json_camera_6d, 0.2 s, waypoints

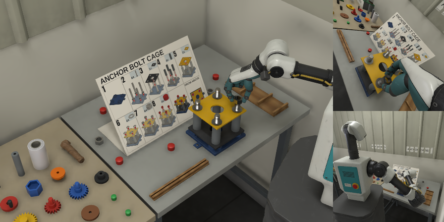R 251 -45 1645, 0 78 63, -95 -19 24, 25, tips 15 27 125, 22 66 126, 7 67 126, -10 40 66, -21 39 60. Base. Camera 1237, -2 -75 -66
{"arm": {"position": [0.251, -0.045, 1.645], "rotation": [-0.306, 0.600, -0.739, -0.952, -0.191, 0.239], "gripper": 0.025, "thumb": [0.015, 0.027, 0.125], "index": [0.022, 0.066, 0.126], "middle": [0.007, 0.067, 0.126], "ring": [-0.010, 0.040, 0.066], "little": [-0.021, 0.039, 0.060]}, "base": [0.000, 0.000, 0.000]}

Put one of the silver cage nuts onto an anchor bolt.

{"arm": {"position": [0.251, -0.036, 1.651], "rotation": [-0.301, 0.595, -0.746, -0.954, -0.190, 0.234], "gripper": 0.010, "thumb": [0.017, 0.045, 0.120], "index": [0.022, 0.058, 0.124], "middle": [0.007, 0.060, 0.123], "ring": [-0.010, 0.040, 0.066], "little": [-0.021, 0.039, 0.060]}, "base": [0.000, 0.000, 0.000]}
